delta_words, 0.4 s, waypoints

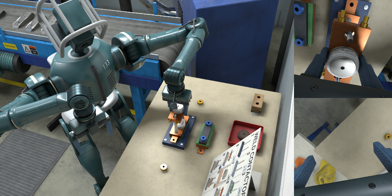R -270 799 644, 0 100 0, 80 0 60, 110. L 32 930 881, 4 99 11, -92 0 39, 54. Base. Camera 1076, -8 69 72, 99 11 0

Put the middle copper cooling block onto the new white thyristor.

R left 1 L left 1 down 23 away 1 close 10 B500500500
